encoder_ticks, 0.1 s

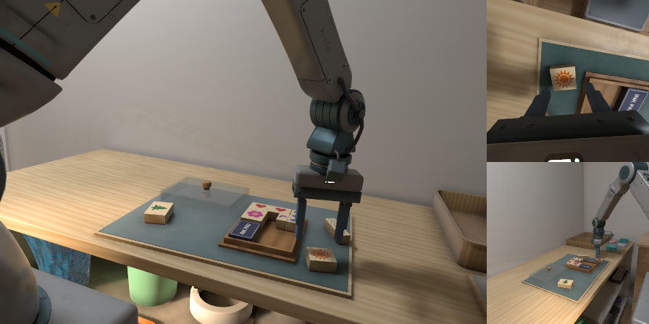R joints 34 36 1 105 0 39 -51, 484 -276 69, 0 0 -100, -30 95 0, 60. Torso joints 503. Base. Camera -89 -327 341, 91 33 -26, 36 -93 7
2432,2458,2057,3237,2046,2496,1471,60,503,0,0,2048

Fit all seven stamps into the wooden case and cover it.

2447,2460,2058,3233,2043,2499,1449,60,503,0,0,2048
